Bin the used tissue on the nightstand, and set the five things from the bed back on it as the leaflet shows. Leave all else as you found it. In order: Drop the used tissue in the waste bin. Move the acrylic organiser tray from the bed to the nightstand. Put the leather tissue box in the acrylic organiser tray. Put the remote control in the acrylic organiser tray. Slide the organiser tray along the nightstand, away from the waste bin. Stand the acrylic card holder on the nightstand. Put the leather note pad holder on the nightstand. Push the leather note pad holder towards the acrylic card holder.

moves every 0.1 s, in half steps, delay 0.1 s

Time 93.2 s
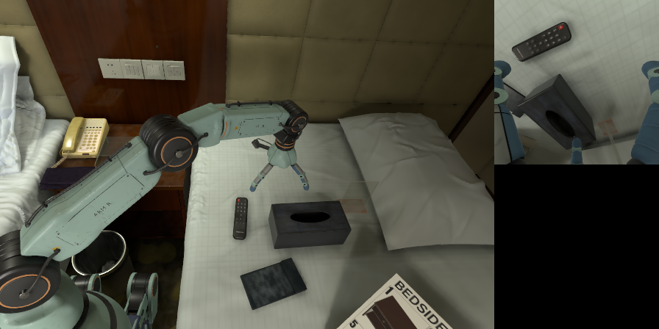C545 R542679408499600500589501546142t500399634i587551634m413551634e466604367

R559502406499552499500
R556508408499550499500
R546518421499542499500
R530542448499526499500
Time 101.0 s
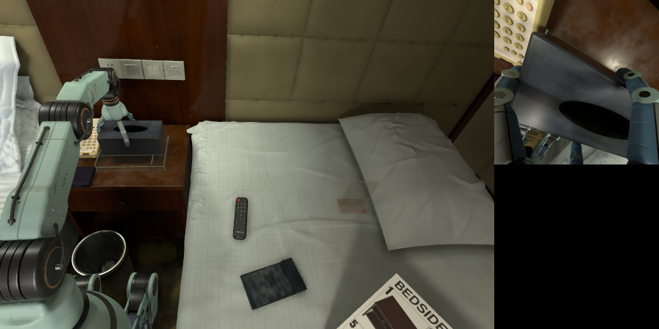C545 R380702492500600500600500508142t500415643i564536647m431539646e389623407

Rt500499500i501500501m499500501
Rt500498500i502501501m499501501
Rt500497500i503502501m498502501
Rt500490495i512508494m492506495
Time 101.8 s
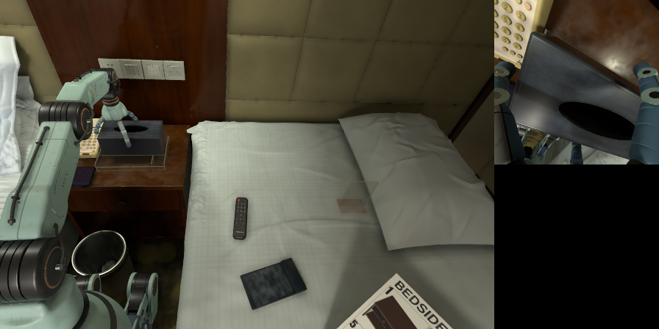C545 R381703492501600500600499508142t500403638i583548639m417548638e389623407

Rm502499501
Rt500502501
hold
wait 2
R500462500
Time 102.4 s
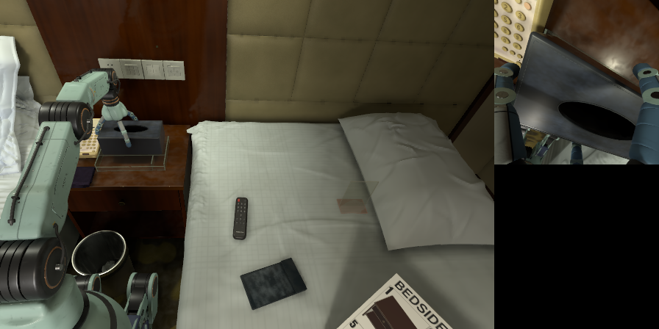C545 R381703492501600500600499508142t500407640i581547640m419547640e389623407

R501424499t500506504i494496504m505497504
R517416494503500500500t500512507i489493507m510494507
R541430490m510494506
R575452482500502500500t500509503i491495503m510494504
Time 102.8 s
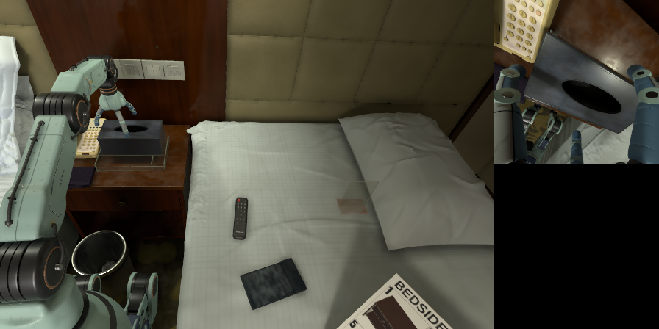C545 R385686490501600501600499508142t500417646i572542645m427542645e392612404

R603470477499502501500t500507501i491495501m509494502
R613476472499502501500t500505500i489494500m512493500
R605480472500502500500t500504500i490494500m510494500
R599484467499502499500t500506500i490494500m510495500
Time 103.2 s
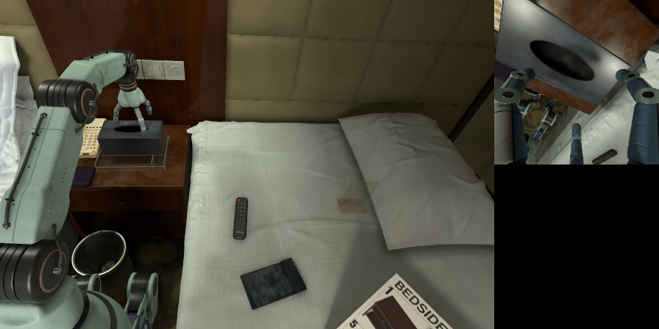C545 R408681485500600501600500507126t500424647i560534647m441534647e403601399

R601486460499504499500t500510500i490494500m510494500
R605488453t500510500i489494500m510494500
R609490446500502500500t500509500i496498500m504498500
R611494436500502500500t500508500i496497500m504498500
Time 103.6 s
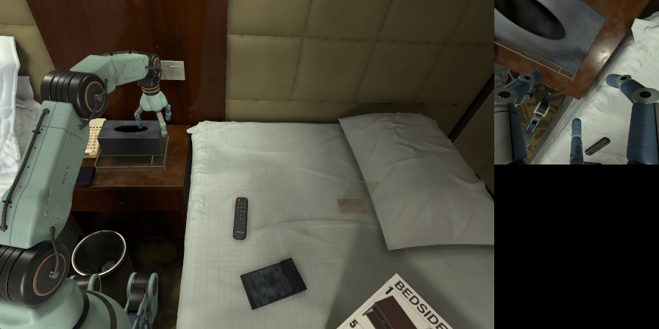C545 R432678475500600501600500505102t500436647i549528647m451528647e412592392

R615496429500504500500t500508500m503498500
R616496424t500508500
R616498419499504499500t500504500i490494500m510494500
R614500416i499500500m501500500
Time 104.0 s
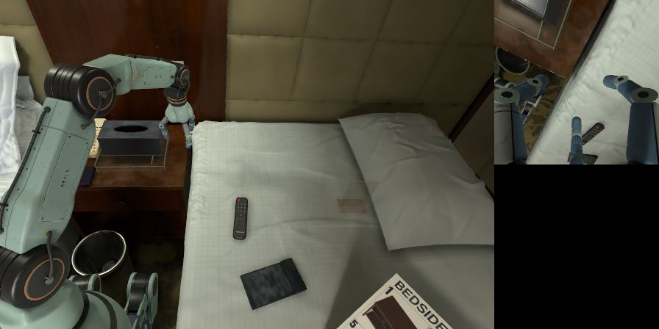C545 R457677458500600501600500502090t500445647i545525647m455526647e421584384

R617504413497504500500i498499500m502499500
R611506413t500502500i504503500m497502500
R604512414500502500500
R592516417500504500500m498501500
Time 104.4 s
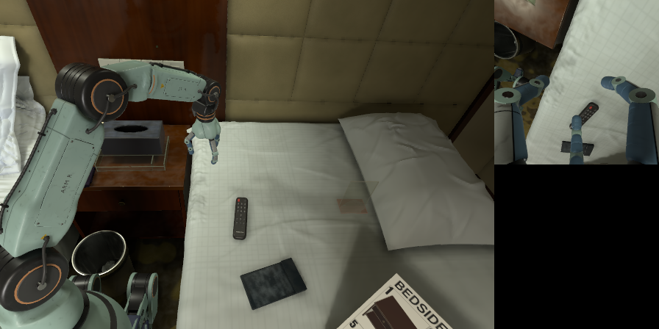C545 R482679439500600501600500500089t500446647i545526647m455526647e431581377

R581522420
R570526423499502499500
R564530423499502499500
R559538420
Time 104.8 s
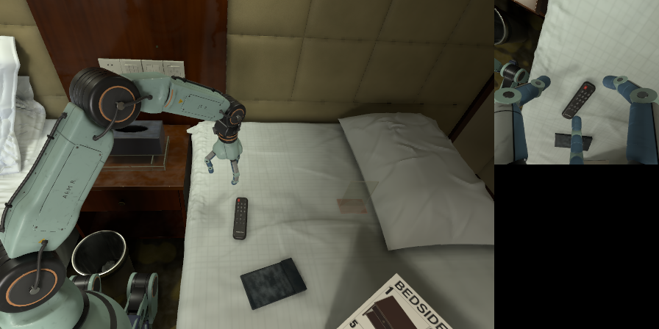C545 R500685419500600501600500498090t500447647i546527647m455526647e439581372

R553546417500502500500
R549556415500504500500
R544560425
R529568452
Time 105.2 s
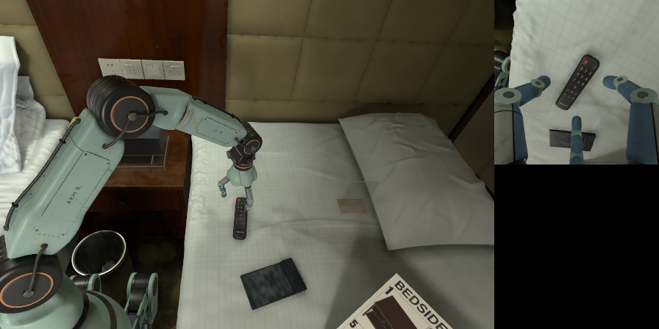C545 R510696403499600501600501496090t500447647i546527647m455526647e447583368

R513568479
R503542494
R500514500
hold
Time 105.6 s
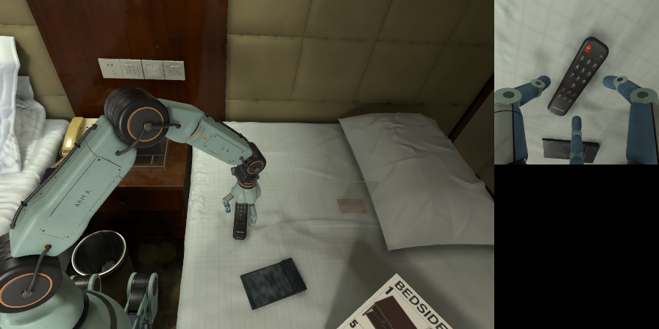C545 R512706400500600501600500496090t500447647i546527647m455526647e451588369

hold
hold
R500518503500502500500
R500536506497502500500
R500538503
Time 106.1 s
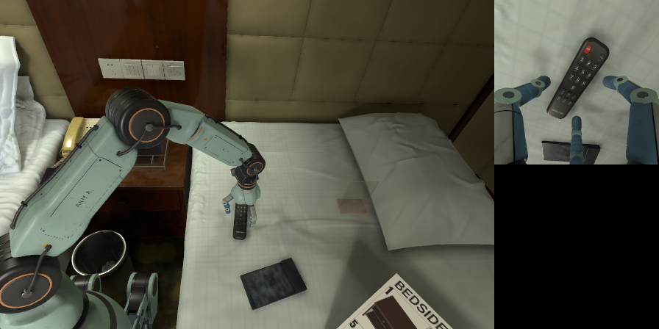C545 R511710401500600500600500495090t500447647i546527647m455526647e452590371

R501526501
R500512500
R499504501
hold
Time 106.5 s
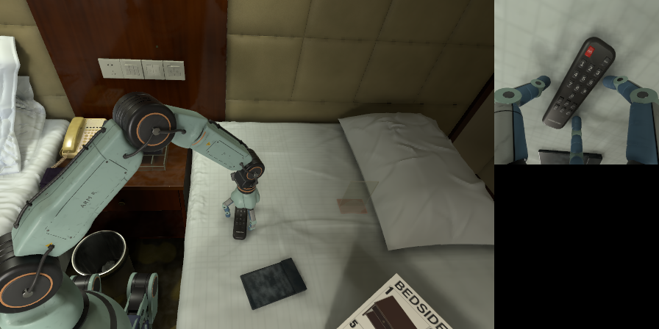C545 R511713401500600499600500495090t500447647i546527647m455526647e453592372

Rt500506500i495497500m505497500
Rt500512500i490494500m510494500
Rt500511500i490494500m510494500
Rt500512500i490494500m510494500
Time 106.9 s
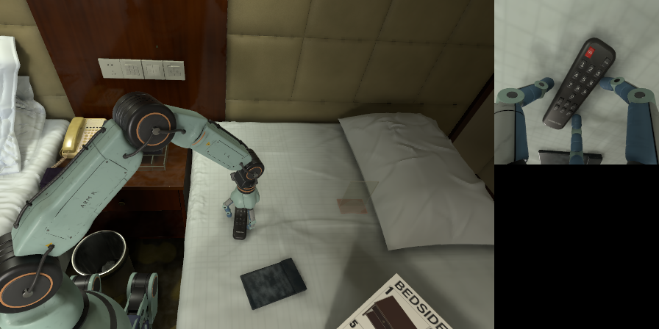C545 R511713401500600499600500495071t500457647i538522647m462522647e453592372

Rt500513500i490494500m511494500
Rt500502500i498499500m502499500
Rt500504498i496497498m504497498
Rt500507497i492494497m508494497
Rt500509497i490493497m510493497
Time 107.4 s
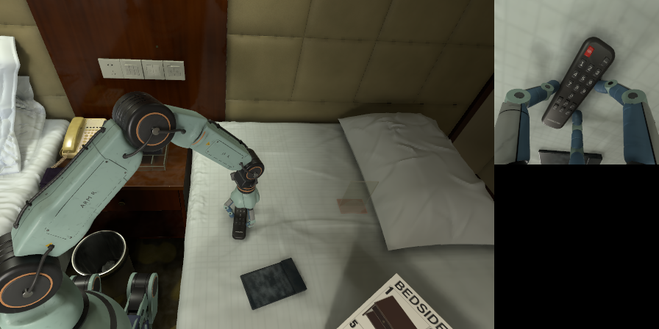C545 R511713401500600499600500495059t500462647i532520646m469519646e453592372

hold
R500496500t500511498i492493498m508493498
R500480500
R501460499i494494498
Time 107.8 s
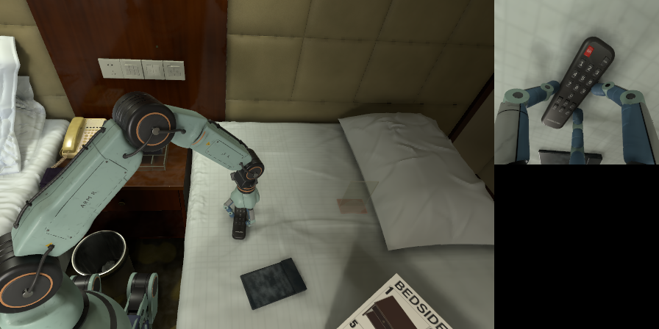C545 R511713401500600499600500495051t500463647i526518645m475518645e453591371

R501436499
R500424500500502500500
R500448500
hold
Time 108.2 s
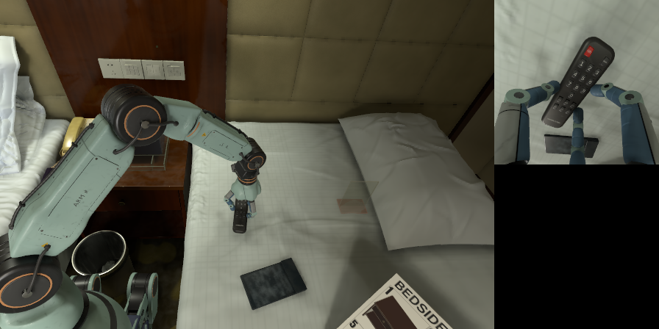C545 R512699401500600500600500494050t500463647i525518645m475518645e449585368

hold
hold
R463498539503480500500
R427498577506462500500
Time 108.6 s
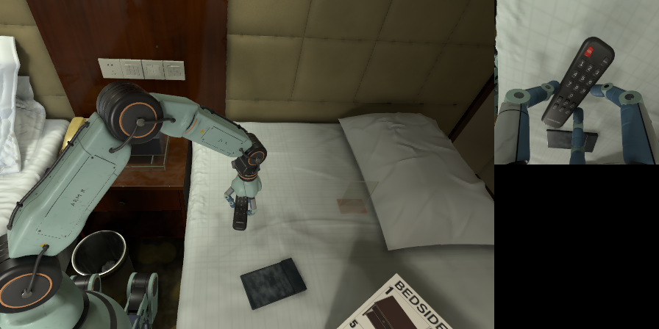C545 R511698402500600500600500496050t500463647i525518645m475518645e447584369

R419500583507460499500
R426500573508464500500
R422500569508464500500
R415500567507462499500
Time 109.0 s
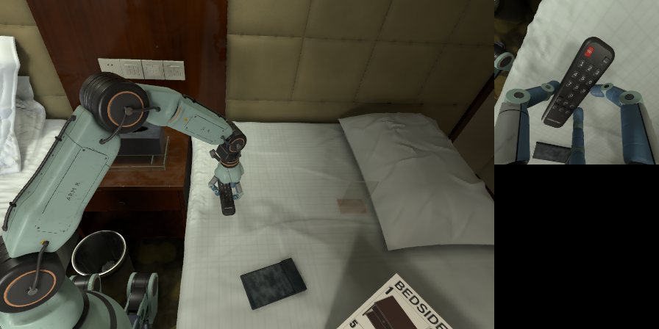C545 R491698422500600506596498529050t500463647i525518645m475518645e437582374

R403498564509458497500
R392500564509454497500
R379500569510452496500
R369500570511448494500t500511497i497493498
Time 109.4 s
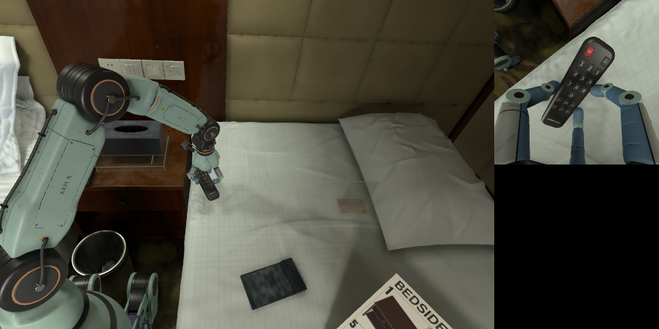C545 R471698435501599511583493556050t500463647i525518645m475518645e425579377

R364500567511448494500
R362500563510448493500
R367500556510450493500
R371500549509452492500
